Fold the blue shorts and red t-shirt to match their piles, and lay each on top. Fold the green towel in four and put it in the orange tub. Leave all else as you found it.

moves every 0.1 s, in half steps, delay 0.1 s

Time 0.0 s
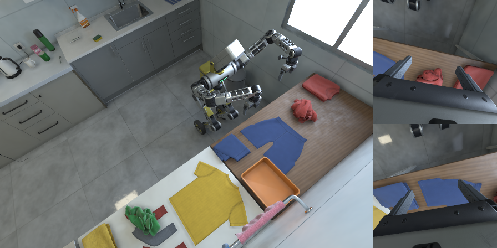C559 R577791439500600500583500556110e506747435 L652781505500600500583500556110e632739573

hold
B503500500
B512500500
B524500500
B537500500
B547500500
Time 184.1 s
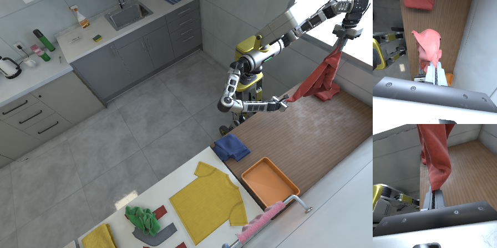C559 R634773439570553547556499417003e525725411 L682690459509598482542480411002e692673529

R472486489489500517500 L500500508500486500500
R476488490490500516500 L500500508500488500500
R479490493493498513500 L500500508500490500500
R480492494494498511500 L500500506500492500500e494494508
R486492494494500508500 L500500503500492500500
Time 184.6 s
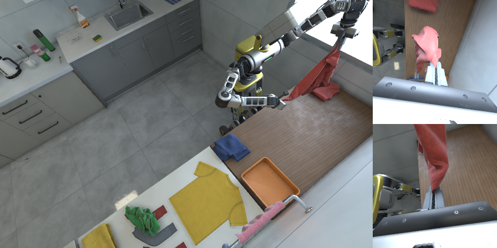C559 R626770436562567541556500417003e522717413 L682690461512598483552479417002e692672531

R492496497
hold
R500500500
hold
hold
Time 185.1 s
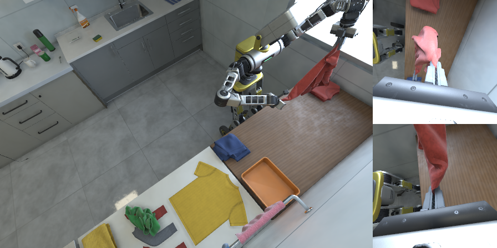C559 R624769435559571539556500417003e521715414 L682690462512598483555479419002e691671532

hold
hold
hold
hold
hold
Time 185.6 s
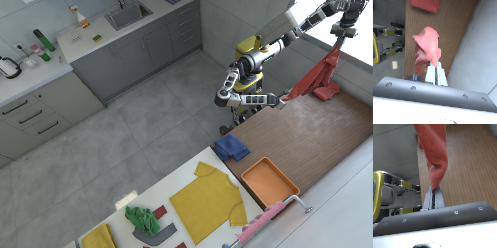C559 R624769435559571539556500417003e521715414 L682690462512598483554479419002e691671532

hold
hold
hold
hold
hold
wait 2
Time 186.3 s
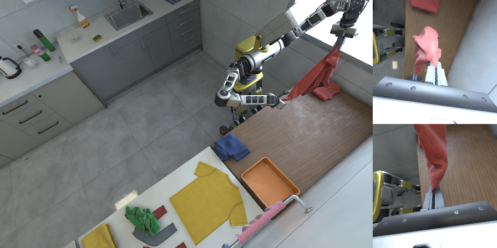C559 R624769435559570539556500417003e521715413 L682690462512598483554479419002e691671532

hold
hold
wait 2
R504500507497500503500 L504498507
R508500514496500507500 L508500514
R511500520494500508500e527468496 L511500520499500501500
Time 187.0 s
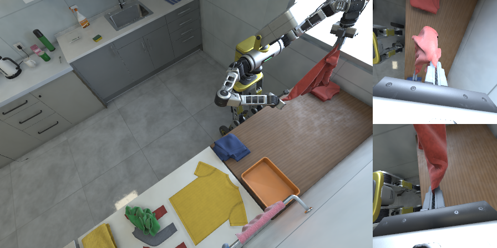C559 R624769435559571539556500417003e522715413 L682690462512598483554479419002e692671532

R511500523494500508500e534464497 L513500521
R513500524493500510500e535468496 L514500523
R514500525493500513500 L517500525
R517500528493500513500 L518500527
R517500528492500511500 L518498527
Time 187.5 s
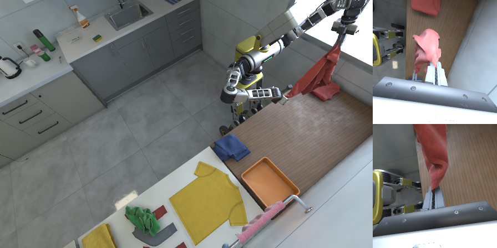C559 R628769442551579535556500417003e531706412 L685690468512598483555479419002e695674538

R517500528492500511500 L516498527
R517500528492502511500 L516500527
R516498527493502513500 L516500527
R514498525493500513500 L516500524
R514498523493500510500 L514500523e504504521
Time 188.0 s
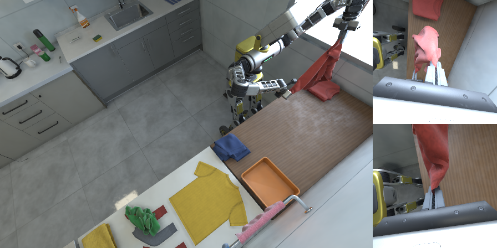C559 R632769450542586528555500417003e545696413 L690690475512598482554479419002e698676543

R511500520494500508500 L513500518
R507500516496500507500 L510498516
R506500511497500506500 L506500511
R504500507 L503500506
hold
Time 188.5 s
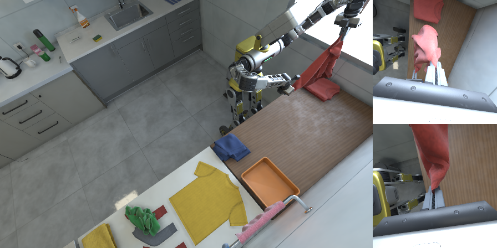C559 R635769454535591524555500417003e555690416 L693690480512598483554479419002e699678548

hold
hold
hold
R500504500 L500504500
R500516500e500512503 L500516500e499516501
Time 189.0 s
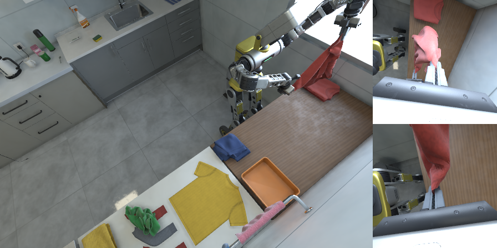C559 R635769455535591524555500417003e555690416 L693690480512598483554479419002e699678548

R500532500e500530503 L500530500e499532501
R500542500e500542500 L500542500e500542500
R500550500e504544499 L500550500e506546503
R500548500e503542500 L500548500e503544503
R500546500e500542500 L500544500e501542501
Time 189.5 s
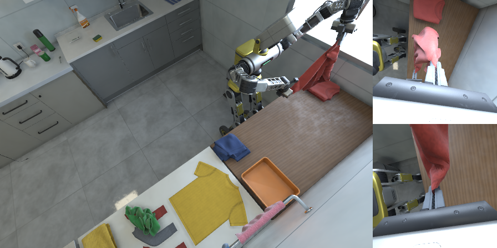C559 R635778455535591524555500417003e556698416 L693699480512598483554479419002e700686548

R500542500e500542500 L500540500e500542500
R499540501e500540500 L500540500e500542500
R500538500e499540501 L500538500e500540500
R500540500e500540500 L500540500e500540500
R500538500e500540500 L500538500e500540500
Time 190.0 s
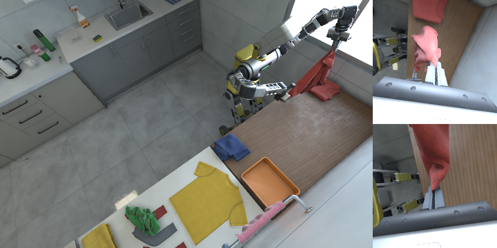C559 R635789455535591524555500417003e556709416 L693710480512598483555479419002e700698548

R500538500e500540500 L500538500e500540500
R500538500e499540501 L500538500e499540501
R500534500e496540501 L500534500e496538499
R500524500e494534503 L500522500e494530497
Re496516501 L500510500
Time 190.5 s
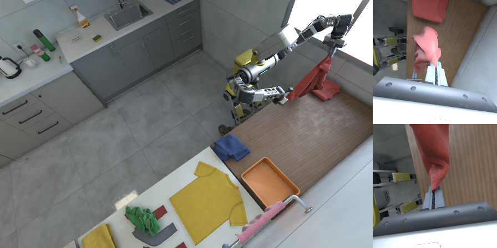C559 R635800455535591524555500417003e556720416 L693721480512598483555479419002e699709548

R499502499
hold
hold
L500500500
hold
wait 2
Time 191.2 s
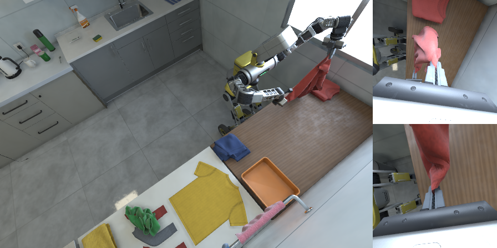C559 R635801455535591524555500417003e555722417 L693723480512598483555479419002e699710548

R497502500 L497510489
R496504499499500501500 L496520476
R494506497 L496528467497500500500
R494506497499500501500 L494530466
R494506497499500501500 L493534462
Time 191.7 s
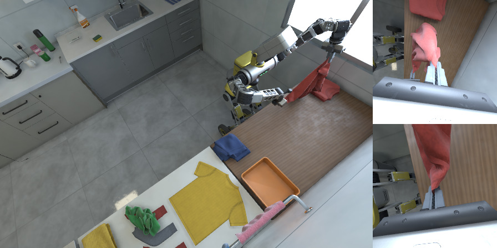C559 R634802454534591523555500417003e555722417 L693727475512598482554478419002e699711546

R492508497 L493536456499500499500
R492508497499500501500 L493538453
R492508497497500503500 L493540453e499500476
R490508496 L491542452497500500500
R490510496499500504500 L490542451496500499500
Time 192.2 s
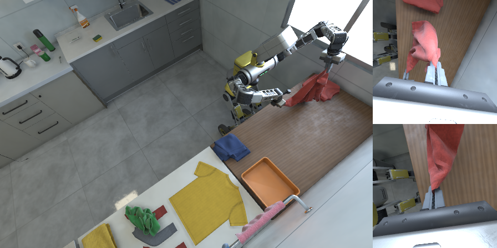C559 R632804454533592522555500417003e554722417 L691736464512597481554477419002e700712539

R490510496 L490542451
R490510496499498501500 L491544452499500499500
R490508496499498501500 L491544455
R489510497497500503500 L491544455496500499500
R489510497 L491544455e496504470
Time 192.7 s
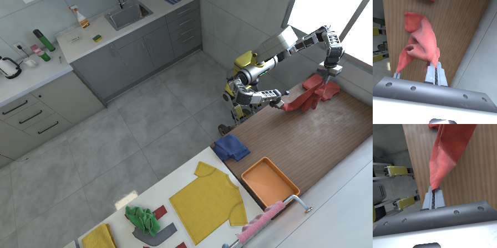C559 R629807452530593520556500417003e554723416 L688749450513597479554475419002e700713530

R490510496497500503500 L490546456497500497500
R489510494499500504500 L489548455497500497500
R489510494499500504500 L490554453496500499500
R490510496 L490556451496500499500
R489510497497500503500 L489556449494500497500
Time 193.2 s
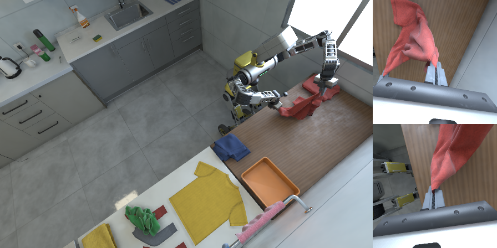C559 R626809451528594519556500417003e553722416 L685763438515596476553472420002e699716520

R487510496 L487558448494500497500e489512458
R490510496497500503500 L489560449494500497500
R490510496 L487560451494500497500
R490510496499500504500 L487562451494500497500
R490508496 L487562451496500496500
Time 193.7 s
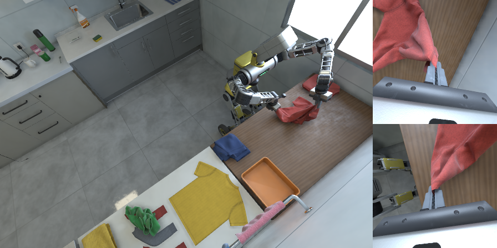C559 R624812450526595517556499417003e553722416 L682777425517595473553468421002e697721508

R490508496499500501500e494510494 L487560451496500496500
R490508496499500501500e492516492 L489558452494500497500
R492508497e493514493 L489556455494500497500
R492508497497500503500e499510496 L490554456494500497500
R492506497e499504499 L490550459494500497500
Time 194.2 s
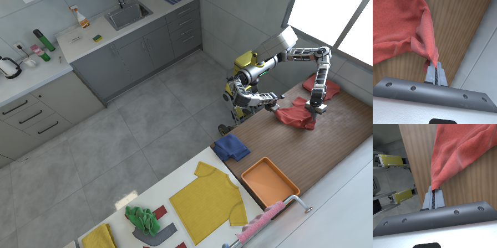C559 R621814449524596516556500417003e551725415 L679795411521593469552463423002e692729495

R492506497 L490548462
R494506497500500503500 L491544466497500497500e477524469
R494506497 L491538469494500497500
R494504497499500501500e494512494 L493534473
R496504499e492518492 L494528477
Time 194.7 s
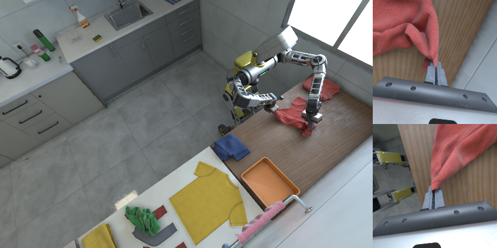C559 R619816448522596515556500417003e551726414 L677807401522591466551459424002e687736486

R497502500e493516493 L496522482499500499500
R497502500 L497512489
hold
R500500500
hold
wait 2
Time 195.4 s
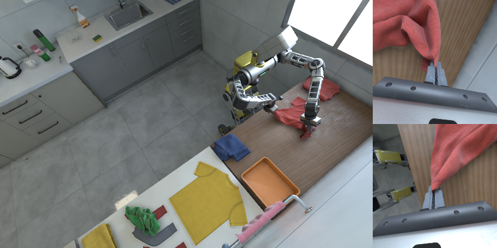C559 R619817448522597514556500417003e550729413 L676811398523591465551458425002e684740483

hold
L503508494499500499500
L507518487497500497500
L510526482497500497500
L511530477496500499500
L513532476494500497500
L513534473496500496500
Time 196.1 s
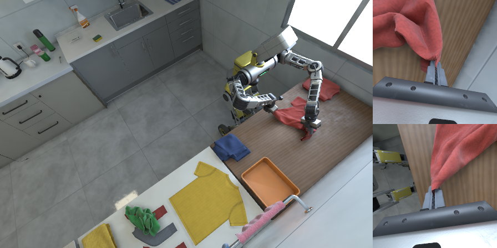C559 R619817448522597514556500417003e550729413 L678816394524590463550456426002e683745481

L513532473496500496500
L511530475494500497500
L511528477494500497500
L510526482
L507518487497500497500
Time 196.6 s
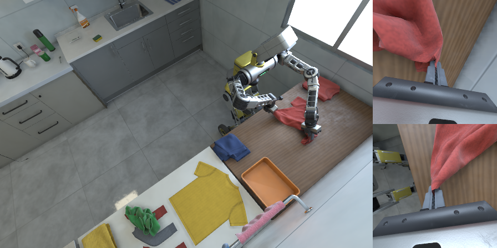C559 R619817448522597514556500417003e550729413 L681825387527587460549451427002e679754477

L504510490497500497510
L501504496499500499507
hold
L500500500
L500500500500500500515
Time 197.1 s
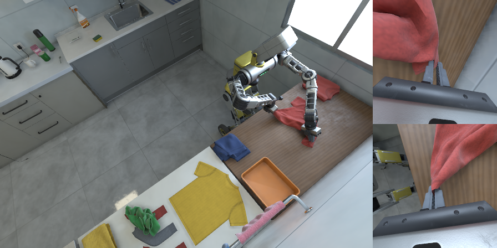C559 R619817448522597514556500417003e550729413 L682828385528586458548450428009e677757476

hold
hold
hold
L500500500500500500511
hold
